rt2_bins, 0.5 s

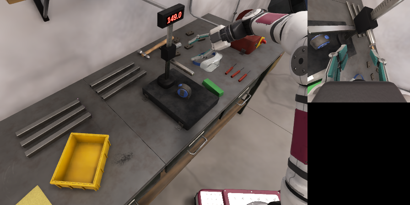R 517 -642 201, 72 -26 -64, 27 -74 61, 64. Camera 669 47 662, 3 -63 -77, -100 -4 -1

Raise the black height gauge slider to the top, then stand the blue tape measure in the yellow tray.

0 105 154 93 174 115 77 119
